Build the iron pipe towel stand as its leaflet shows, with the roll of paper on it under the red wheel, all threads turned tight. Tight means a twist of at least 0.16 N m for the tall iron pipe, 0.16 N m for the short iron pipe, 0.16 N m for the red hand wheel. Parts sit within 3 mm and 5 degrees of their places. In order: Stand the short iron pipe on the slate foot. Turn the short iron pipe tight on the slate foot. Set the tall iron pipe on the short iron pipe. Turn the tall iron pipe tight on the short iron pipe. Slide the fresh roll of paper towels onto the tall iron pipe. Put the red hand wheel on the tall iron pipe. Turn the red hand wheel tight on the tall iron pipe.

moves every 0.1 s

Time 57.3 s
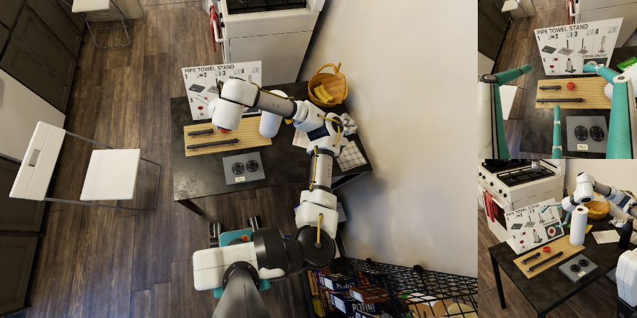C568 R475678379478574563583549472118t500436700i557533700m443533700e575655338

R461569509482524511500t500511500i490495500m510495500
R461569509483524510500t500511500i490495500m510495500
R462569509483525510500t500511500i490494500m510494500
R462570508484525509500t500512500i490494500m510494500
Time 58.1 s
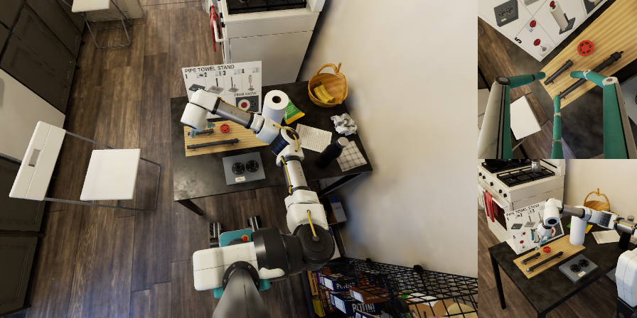C568 R452725384490591541540541418059t500466700i532518700m468518700e546679338

R474565509490523506500t500506500i495497500m509495500
R480557510492520505500t500504500i495497500m505497500
R487543509495516503500t500504499i496497499m504498499
R492530507497511503500t500509498i489493497m509495497
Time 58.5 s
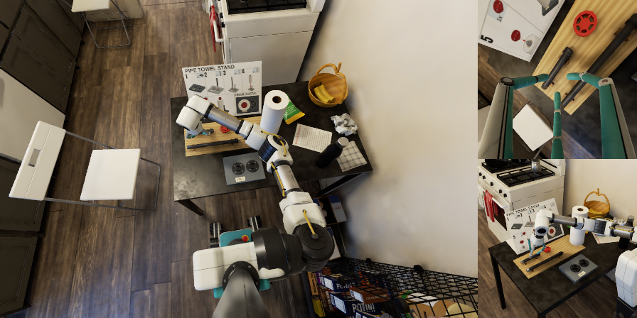C568 R446744387495594534519534408042t500474699i524514699m476514699e535687334

R496516504t500499500i499499500m501500500
R499507501500503501500t500497501m498501501
Rt500495501
hold
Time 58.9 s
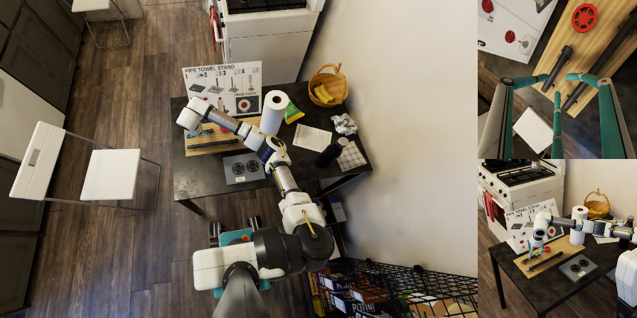C568 R446747388495594534515534407043t500472700i524514700m476514700e534689334

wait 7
R499498499
hold
R498498498
hold
hold
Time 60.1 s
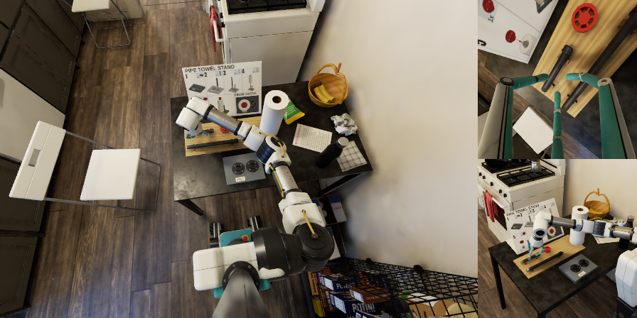C568 R446747388495594534515534407043t500472700i524514700m476514700e533689334

hold
R500509504
R500519509499500500500
R500528513
R499530513
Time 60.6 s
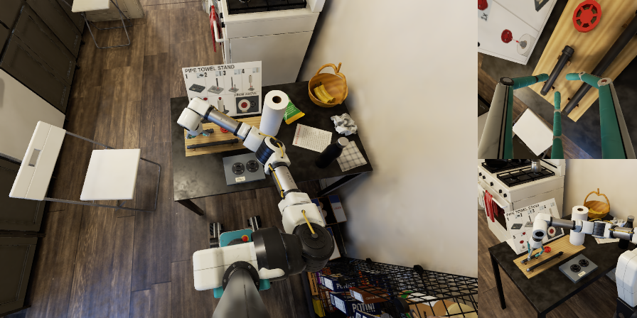C568 R446752391495594533515533407043t500472700i524514700m476514700e532690333

R498528512
R497525511
R498517511
R498509510
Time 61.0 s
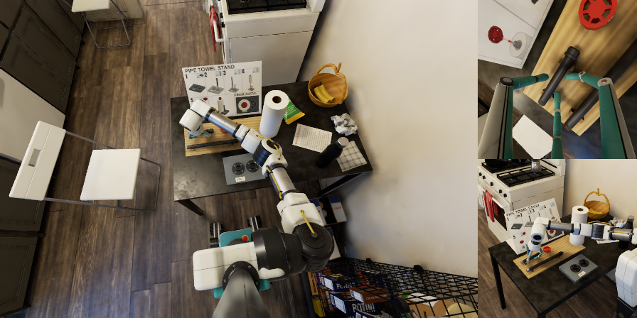C568 R445761395495594533515533407043t500472700i524514700m476514700e530692331

hold
hold
hold
hold
Rt500511501
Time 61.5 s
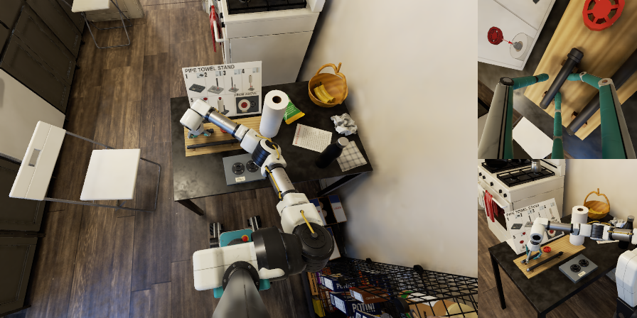C568 R445762396495594533515533407044t500472700i525516700m476516700e529691331

Rt500519496
Rt500520495
Rt500519494
Rt500519493
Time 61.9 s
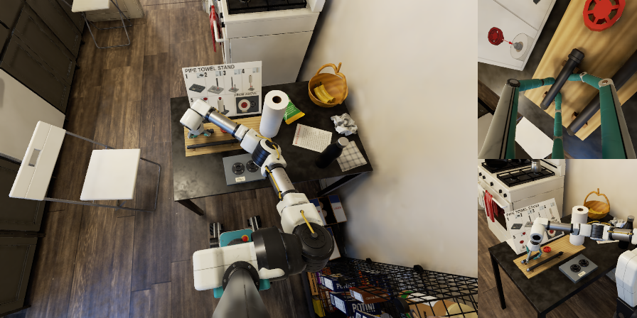C568 R445762397495594533515533407034t500489697i524517700m476517700e529691331

Rt500520492
Rt500519491i499495499
hold
hold
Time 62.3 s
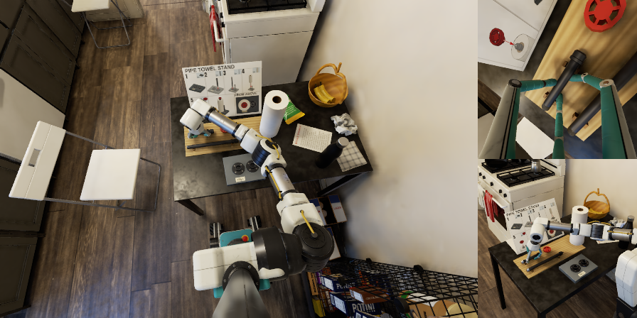C568 R445761397495594533515534407034t500493695i524520700m476520700e529691331

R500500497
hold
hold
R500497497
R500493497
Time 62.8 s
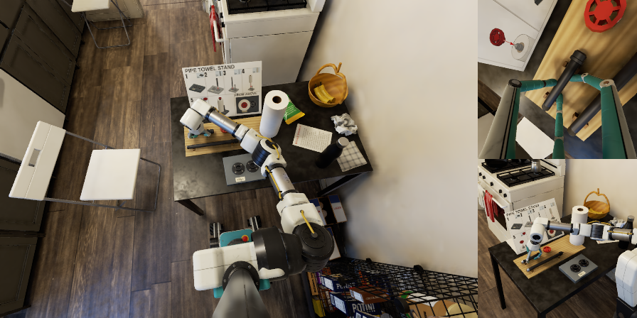C568 R445761397495594533515534407034t500494695i524521700m476521700e529691331

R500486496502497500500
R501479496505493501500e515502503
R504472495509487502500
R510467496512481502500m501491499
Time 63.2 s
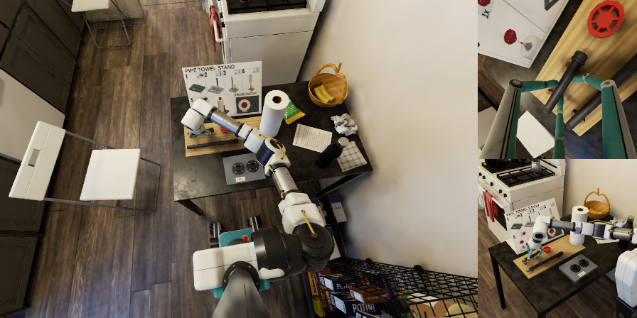C568 R446755396490592538522539411035t500497693i525523700m475522700e534691332

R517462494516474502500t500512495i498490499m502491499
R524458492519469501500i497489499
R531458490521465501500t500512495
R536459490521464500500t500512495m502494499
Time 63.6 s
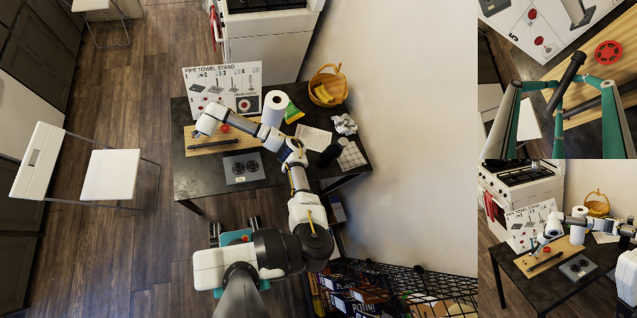C568 R452741395473582551549557434033t500498693i525523700m475520700e554691334

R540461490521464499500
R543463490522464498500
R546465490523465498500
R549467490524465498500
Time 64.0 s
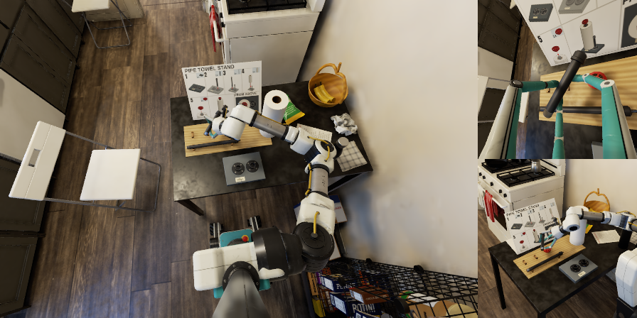C568 R465729393453569555569568474032t500498693i525523700m476521700e581687330

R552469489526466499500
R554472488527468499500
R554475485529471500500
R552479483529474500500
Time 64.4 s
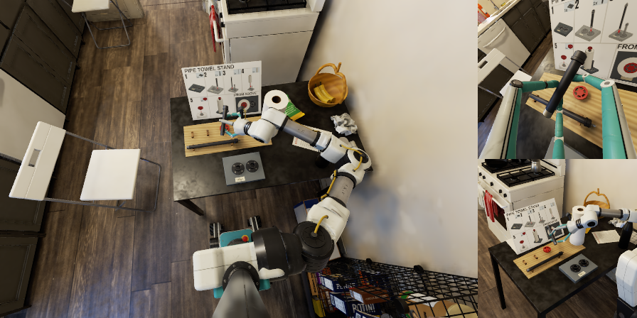C568 R481719389434553553571567521033t500498693i525523700m476521700e607681317

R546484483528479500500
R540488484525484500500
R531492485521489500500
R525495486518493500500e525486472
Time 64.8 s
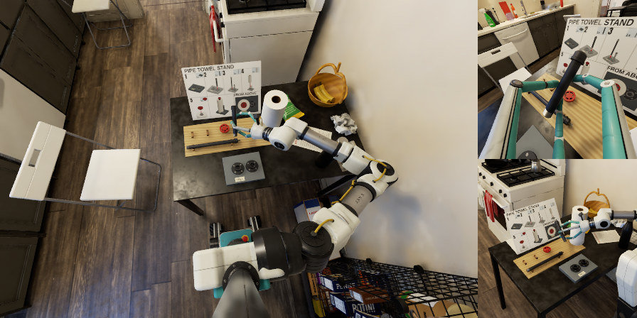C568 R493715384425539553565557550032t500499693i525523700m475521700e623676303

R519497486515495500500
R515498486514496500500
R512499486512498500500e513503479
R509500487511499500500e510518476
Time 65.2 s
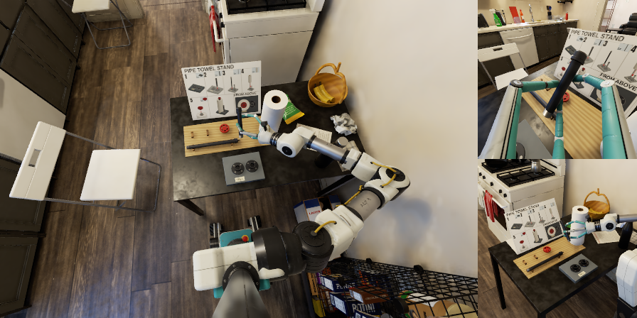C568 R499714381422531555563549561032t500498693i525523700m475521700e628673296

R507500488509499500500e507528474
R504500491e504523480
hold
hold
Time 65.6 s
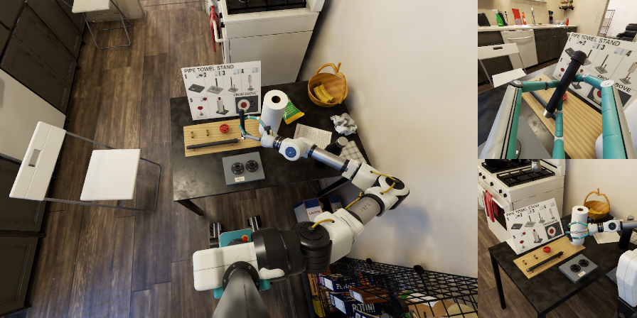C568 R502715379422527556562545564032t500498693i525523700m475521700e630679289

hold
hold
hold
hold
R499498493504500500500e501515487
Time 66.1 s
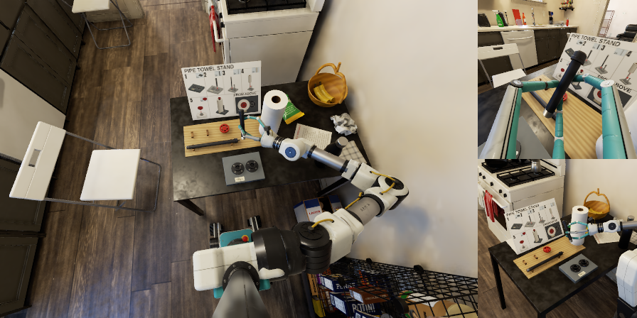C568 R501715379422527556562545564032t500498693i525523700m475521700e630679289

R502499490507500499500e501529477
R506501485509500499500e501541464
R510501485511501499500e499548456
R511504482512501499500
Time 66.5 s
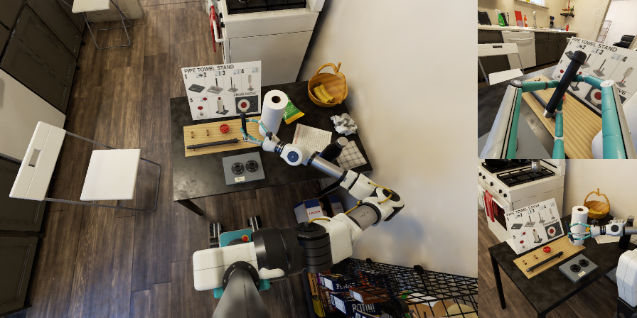C568 R504715375422522559562538569032t500498693i525523700m475521700e631689281

R512505479514502499500
R513507476515504498500
R515510472516505497500
R515515466517507496500
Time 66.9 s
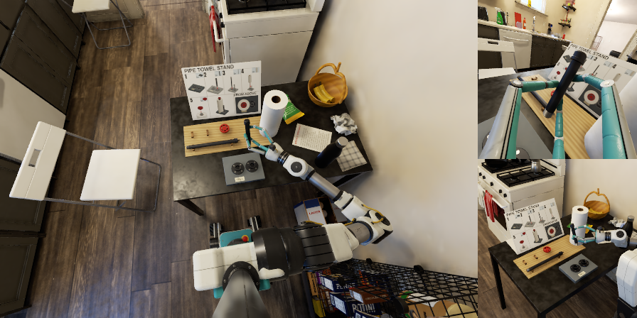C568 R509718368424514564565525572032t500498693i525523700m475521700e627706262

R515520460518508495500
R515522459516509494500
R511519467512508495500
R507514476508506496500
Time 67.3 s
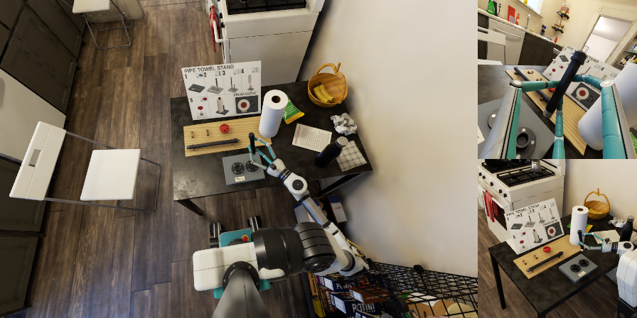C568 R514724357431506572572509568032t500498693i525523700m475521700e610726230

R503511483506504498500e453521452
R502507485505503499500e443522455
R502506485505503499500e415529453
R502506486505503499500e387532456
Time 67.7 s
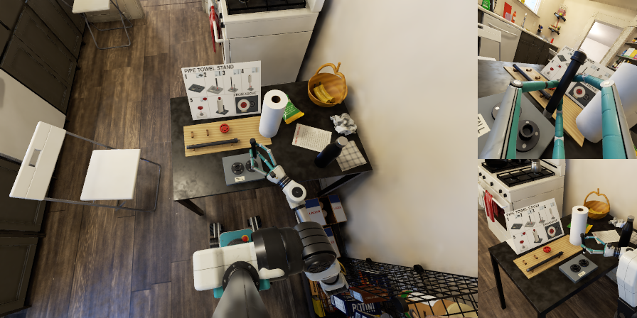C568 R515727352434503575575504566032t500498693i525523700m475521700e592734215

R502507488e365530469
R500507491501501499500e380520485
R499505495e422510497
Re467503501
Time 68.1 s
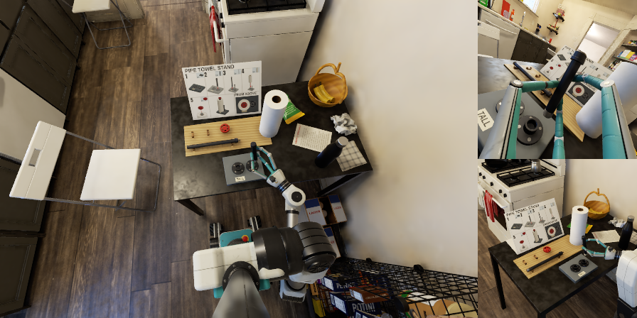C568 R517729350435502576576502565032t500498693i525523700m475521700e554741207

R500500499499500500500
R500499499
hold
hold
hold
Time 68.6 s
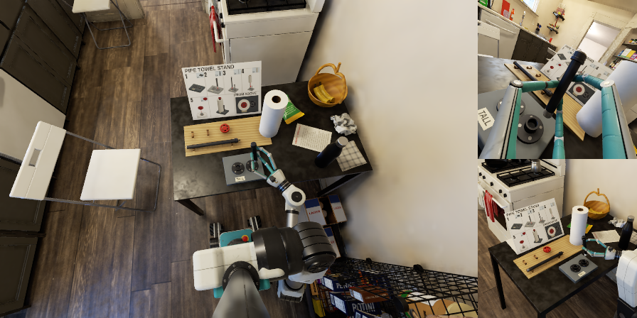C568 R517730350435503576576503565032t500498693i525523700m475521700e552741207

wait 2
R498497501
R496496503e508502504
R492493506501499500500e514503508
R489491509e522504511
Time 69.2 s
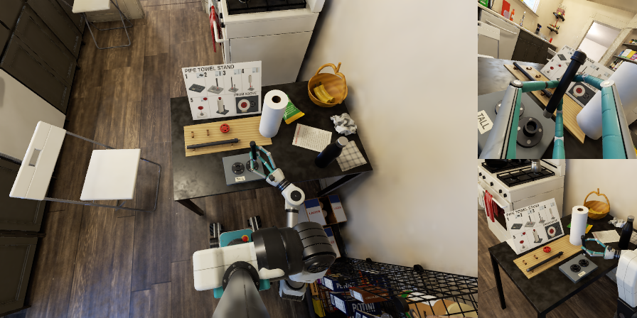C568 R515729351435502576576502565032t500498693i525523700m475521700e553742208

R485488511502499500500e528504515
R481486513502499500500e534504518
R478484513502499500500e539502522
R475484513502499500500e545500526
